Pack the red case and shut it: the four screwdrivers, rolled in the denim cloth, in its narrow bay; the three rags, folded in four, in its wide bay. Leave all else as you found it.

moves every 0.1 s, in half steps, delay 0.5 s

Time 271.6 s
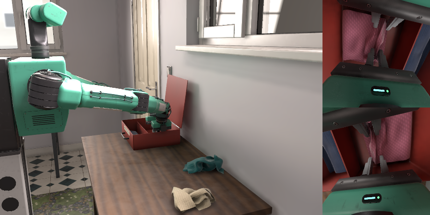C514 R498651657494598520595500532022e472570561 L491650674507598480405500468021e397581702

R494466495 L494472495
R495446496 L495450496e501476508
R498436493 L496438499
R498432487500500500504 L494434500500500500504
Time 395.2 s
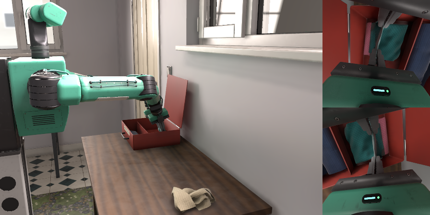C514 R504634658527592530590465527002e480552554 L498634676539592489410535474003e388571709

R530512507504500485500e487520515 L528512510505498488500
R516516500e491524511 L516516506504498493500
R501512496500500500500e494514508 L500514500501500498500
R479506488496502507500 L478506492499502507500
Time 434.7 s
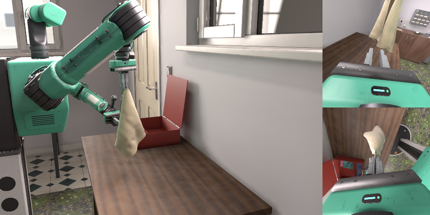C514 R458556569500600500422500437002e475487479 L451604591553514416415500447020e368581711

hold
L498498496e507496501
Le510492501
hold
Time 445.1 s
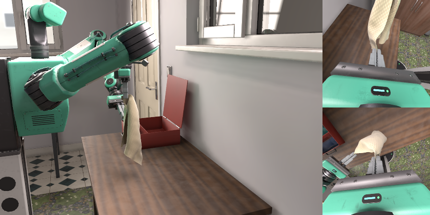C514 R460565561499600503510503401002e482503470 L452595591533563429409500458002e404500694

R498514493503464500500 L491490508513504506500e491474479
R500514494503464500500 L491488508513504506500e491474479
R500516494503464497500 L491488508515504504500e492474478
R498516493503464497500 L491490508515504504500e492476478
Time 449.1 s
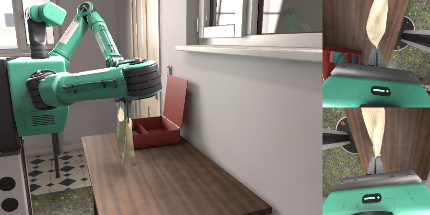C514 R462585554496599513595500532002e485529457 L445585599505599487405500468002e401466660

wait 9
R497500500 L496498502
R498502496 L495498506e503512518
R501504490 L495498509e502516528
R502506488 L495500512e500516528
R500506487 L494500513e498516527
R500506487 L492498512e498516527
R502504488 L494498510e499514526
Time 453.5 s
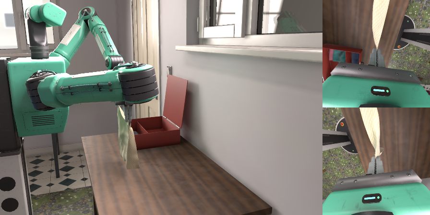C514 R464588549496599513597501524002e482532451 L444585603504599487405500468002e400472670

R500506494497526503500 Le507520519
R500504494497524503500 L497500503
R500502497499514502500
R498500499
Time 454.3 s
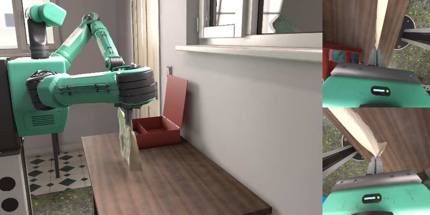C514 R464591547495599513598507483002e481533449 L444586604505599487405500468002e402479677

hold
hold
hold
hold
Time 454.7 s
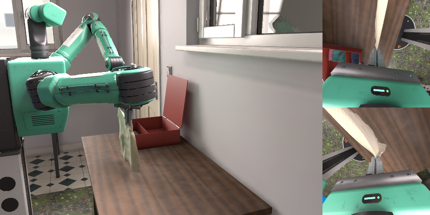C514 R464591547495599513598507481002e481533448 L444586604505599487405500468002e402479677

hold
hold
hold
hold
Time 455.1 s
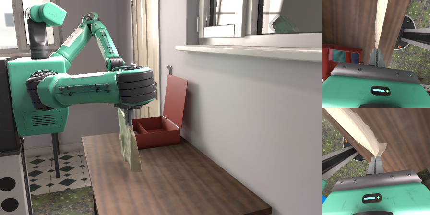C514 R464591547495599513598507481002e481533449 L444586604505599487405500468002e402479677

hold
hold
hold
hold
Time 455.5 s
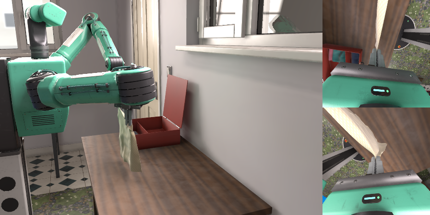C514 R464591547495599513598507481002e481533449 L444586604505599487405500468002e402479677

hold
hold
hold
hold
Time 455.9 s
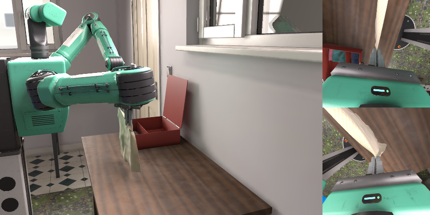C514 R464591547495599513598507481002e481533449 L444586604505599487405500468002e402479677

hold
hold
hold
R496508499500504500500 L497508503e509516511
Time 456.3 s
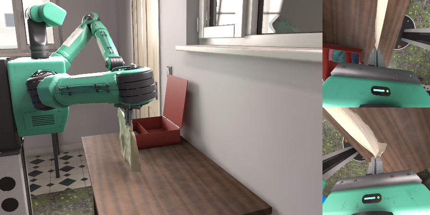C514 R464591547495599513598507481002e481533449 L444586604505599487405500468002e402479677

R494516500500508500500 L500516503e517526514
R496522502499510502500 L503520505e520526514
R496524502499508502500 L506520505e519526511
R497524503500506500500 L509522505
R500524503499504502500 L515522504500500503500
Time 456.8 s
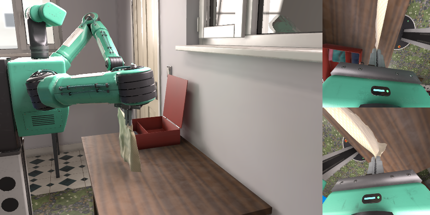C514 R464591547495599513598507480002e481533449 L444586604505599487405500468002e402479677

R515524507499496502500 L526524509
R531524513497490503500e510506516 L538526514499500504500e530544515
R548524517497488503500 L550528519499498504500e532560524
R560524522499486502500 L559528523500500506500
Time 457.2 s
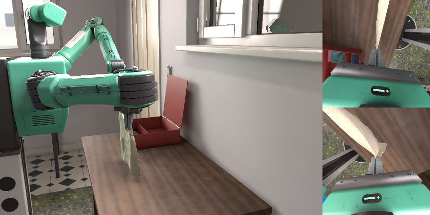C514 R464597547495599513596508474002e482535449 L445591604505599487405500468002e406484680

R563526522499486502500 L560528525500500506500
R563526519499486502500 L560528522499500504500
R558526518499484502500 L557530519500500503500e532538493
R553528518499484502500 L554530520502500504500e533532486
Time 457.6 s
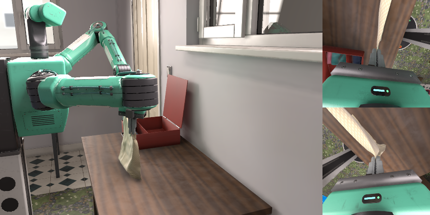C514 R469602549493599512597510477002e483538451 L452597606501599486405497468002e411491681

R550528519499482502500 L554532520499500504500e532540490
R550528519500482503500 L554534520499500504500
R548528517500482503500 L553532518499500504500
R547528516500482503500 L551532517499500504500
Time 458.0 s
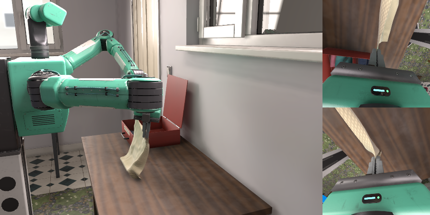C514 R483609554489599510599512488002e486541457 L467604612497599486406493468002e418502684

R545528515500482500500e513512534 L547532516502500504500e531540482
R542526515500484500500e513510534 L544532516500500503500e528532479
R540524515502486501500e511514533 L541530516e525534482
R537526513502486501500 L540530515502500501500e524540484
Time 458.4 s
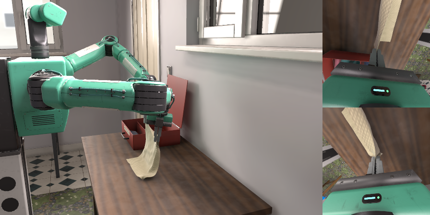C514 R495616558485599507599515502002e489544463 L479611616493599486406489468002e425510682

R535524511500488500500 L538528514502500501500e527542481
R534522513500488500500 L535528511e524538481
R532522511501488498500 L532528511502500501500
R528522510501488498500 L528528510500500503500
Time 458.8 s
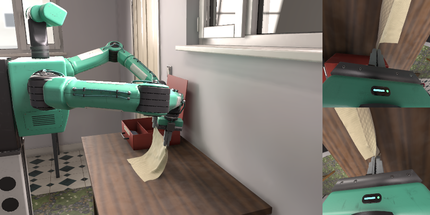C514 R505622562483598505598516515002e492547470 L490619620489598485406485468002e431518679

R526518509500490500500 L525526511
R522514508500492500500 L523522509500500500500
R512510505500494500500 L513512506
hold
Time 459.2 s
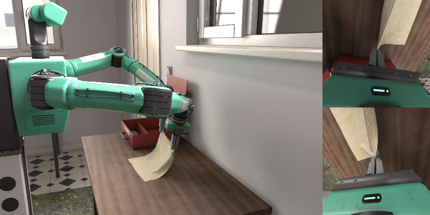C514 R514628565481598504595517524002e493551477 L499626623488598486407484468002e436526675

hold
R498496499
hold
hold
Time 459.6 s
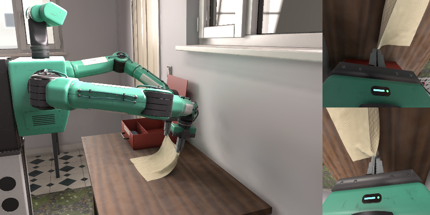C514 R520632567481598503593518531002e494554482 L505632625486598486407483468002e439533672

hold
hold
hold
hold
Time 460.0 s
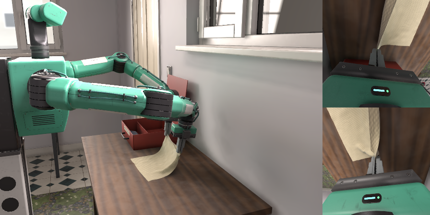C514 R520632567481598502593517532002e494554483 L505632625487598486407483468002e439534672

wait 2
R490498497501500496500 L484494494504500493500
R480500493502500491500 L468488489508500488500e485488521
R475500489501500490500 L460484485509500484500
R475500489501498490500 L456488484508500481500e481482523
R473500488502498491500 L453492481508500481500e481486523
R470502485501498493500 L450494479508500481500e484482516
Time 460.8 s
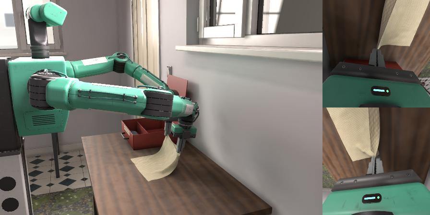C514 R520633567481598502593518532002e494554483 L505632625487598486407483468002e439534672

R469502484499498492500 L447494476510500479500e487486512
R466504482499498492500 L445496475510500479500e488496514
R461508481501498493500 L444500476509500477500e496490502
R460512482500498494500 L444508476509500477500e504494493
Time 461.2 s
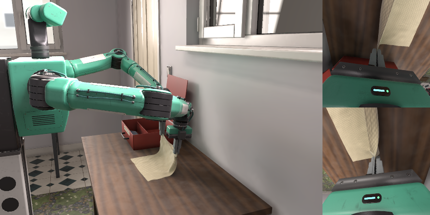C514 R515633565488599503594510532002e493553478 L497629622499600492405497468002e435528677

R460516479498498496500 L444522476511500478500e507530501
R458520478498498496500 L447532476511498478500e513556500
R460524482500498497500 L451538480511498478500
R462528483500498497500 L456538481511500478500
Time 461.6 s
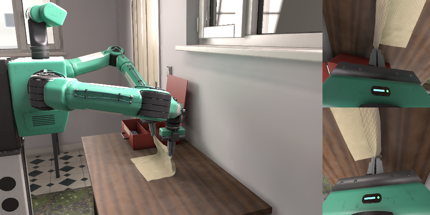C514 R509634561494600504594504533002e492552472 L486629616515599499406514468002e431525681

R465530483498496499500e497512495 L460538482510500479500
R469530484e498508499 L463540485508498481500
R478530489498498499500e500506500 L469538490507498482500e512572486
R485530493497498497500e500518506 L478534492507500485500e500578497
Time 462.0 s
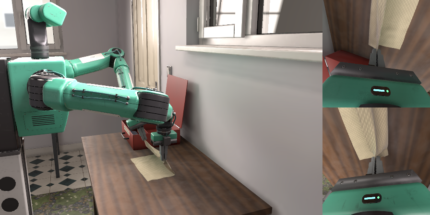C514 R500638556498600503594501535002e490553467 L474633611532594507411533469002e432529681

R490528497e501520508 L481530494506500487500e500566494
R494528495497498500500 L484528494505498488500e498560493
R495526496 L488524495506498490500e496554499
R497522497498498499500 L493520499505498491500e493548499
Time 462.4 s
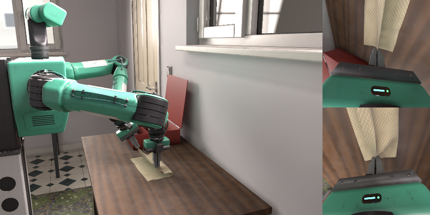C514 R493645553499600503593500537002e489556465 L465642607546587514417548472002e437541676

R498512499 L496512502e494526500
L497502503501500498500e498506499
hold
L497498500
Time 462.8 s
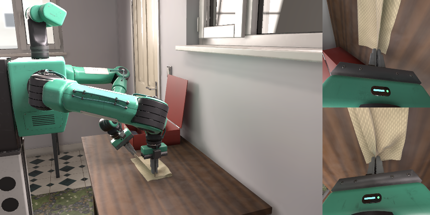C514 R491652551499600501593500538002e489559466 L462649605555582518423558474002e438556674

R498496499 L499496502
R500482500 L502484501496500507500
R503468503 L506472505496500515500
R508460506 L512464508494500519500
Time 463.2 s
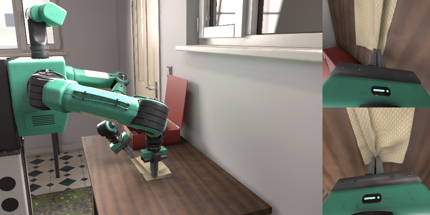C514 R490655551500600500592500539002e489561467 L461652604558579520425562474002e437563674

R515458510499500502500 L521460510493500520500
R533458517499502504500 L531456516492500522500
R547460524500502506500 L541454519489502522500
R556468527500502506500e507494514 L547458522489502522500e482444524
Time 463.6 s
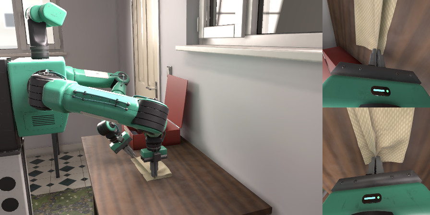C514 R490653551500600500592500539002e489560467 L461651604557580519424560474002e436561675

R558478528499502507500e512492536 L549464523490500521500e486454514
R553488527499502507500e514492543 L549470520490500521500e488468514
R549492526500502506500 L544476522490500518500e493480505
R544496522500502506500 L540484521491500516500
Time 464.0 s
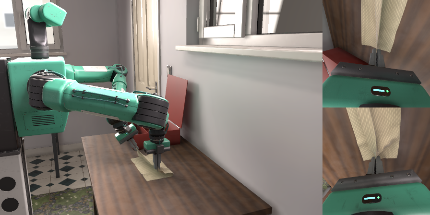C514 R495645554498600500592502538002e490556468 L466642607543589515416546472002e434550680

R537496518500502503500 L534488516493502515500
R518496510 L519492508
R503498503500500500500 L503496503499500502500
L497498500
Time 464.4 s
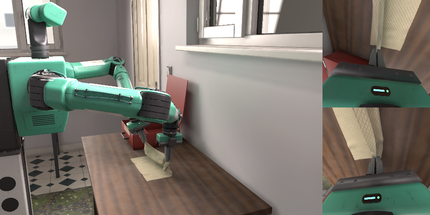C514 R508640560492600500593507537002e492554474 L477635611528596507409529469002e430540684

hold
hold
hold
hold
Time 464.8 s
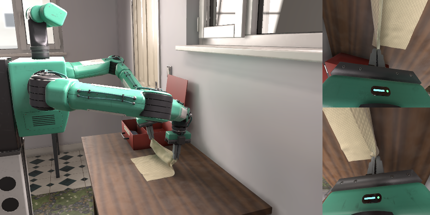C514 R516639564489599500593510535002e494555480 L485632615518598502407517469002e430538685

R498498499
hold
hold
hold
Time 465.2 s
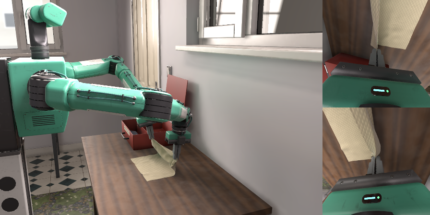C514 R516639564489599500593510535002e494555480 L485632615518598502407518468002e429538685

hold
R482500493500500497500 L480504493505500494500
R466502484501498493500 L463510485507498485500
R459504481501498490500 L454514480508498481500
R457506479501498490500e494496476 L451518480510500479500
R457512479501498493500e494498479 L453526481511500478500
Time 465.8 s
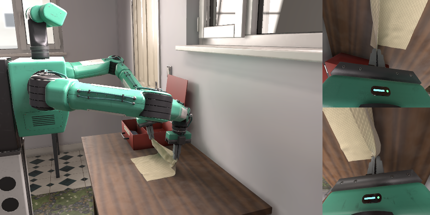C514 R516639564489599500593510535002e494555480 L485632615518598502407518468002e429539685

R458516478501498496500e492504478 L456530484511498478500
R457522479501496496500e493510481 L456534484511498478500
R460524479500498494500 L460534485510500479500
R461528481 L465538486510500479500
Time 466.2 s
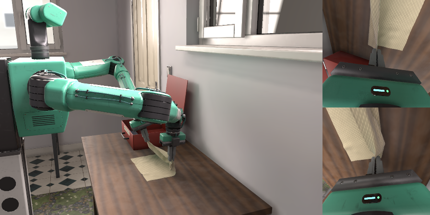C514 R509640560495600501593505536002e493555475 L477635612529595507410530469002e430539685

R466530484497500497500 L471536488508498481500
R473530485 L474532491504500485500
R481526489 L481526494503500490500
R485522493 L485520496504500493500
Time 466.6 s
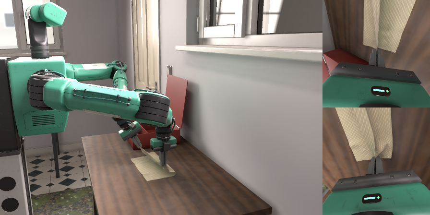C514 R500645556499600501592501538002e491555470 L468642608545588515416547472002e434547681

R490518494 L488514498502500494500e506514487
R494508498 L494506500e504504493
hold
hold
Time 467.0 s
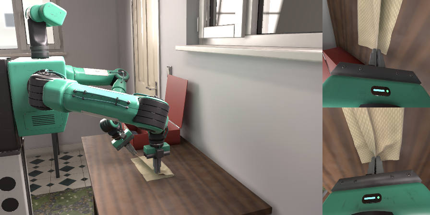C514 R493651552500600500592500538002e490559468 L462650605556581518423558474002e436558676

hold
R497500500
R494502498500500500510 L496498502500500500510
R494502498500500500505 L496498502501500498507
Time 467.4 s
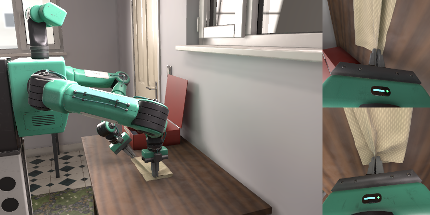C514 R492655551500600500592500538002e489561467 L461652604559579519425562475002e437562673

R494500498
R493498499500498500507 L498500499500500500504
R493498499500498500514
R491498498500500500500 L494498500
R487498497500500500508 L491496498
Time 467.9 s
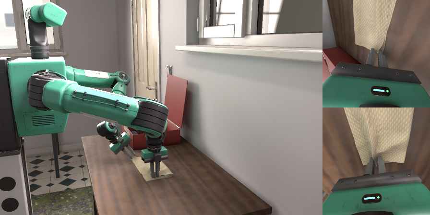C514 R491655551500600500592500538011e489561467 L461652604558579519425562475010e437562673

R485498496 L488496498
R488498495500500500508 L487496497
R490498497 L487496497
R491498498500500500503e502494504 L485494496
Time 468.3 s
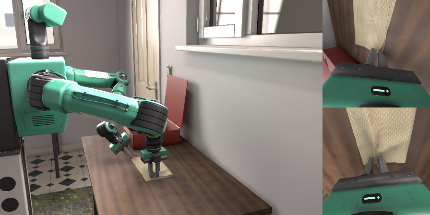C514 R490655551500600500592500539019e489561467 L461652604559579519426562475012e437562673

R493496499 L485490496499500504500
R494490500 L485486496499500507504
R497478500 L484474497497500510500
R500468500 L484464494495500512500
